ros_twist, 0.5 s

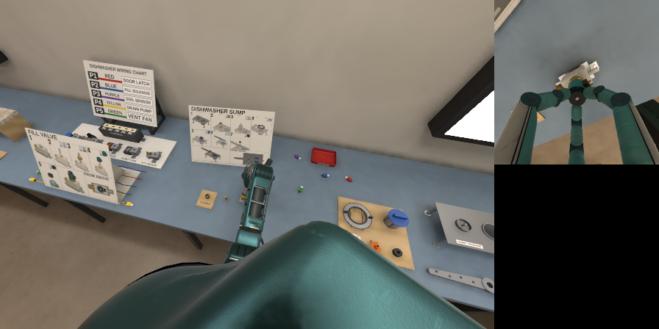R 332 -385 939, -1 0 -100, -84 54 1, 25, tips 0 -20 152, 19 11 152, -18 10 152. Base. Head -49 54. Camera 78 -54 1716, 38 -44 -81, -75 -66 0

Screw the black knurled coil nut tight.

twist: {linear: {x: 0.000, y: -0.002, z: 0.001}, angular: {x: 0.01, y: -0.01, z: 1.72}}
gripper: {position: 0.032}
thumb: {thumb_x: 0.000, thumb_y: -0.007, thumb_z: 0.002}
index: {index_x: 0.006, index_y: 0.003, index_z: 0.000}
middle: {middle_x: -0.010, middle_y: 0.006, middle_z: 0.002}
cmd_vel: {linear: {x: 0.000, y: 0.000}, angular: {z: 0.000}}
head: {pan: 0.00, tilt: 0.00}
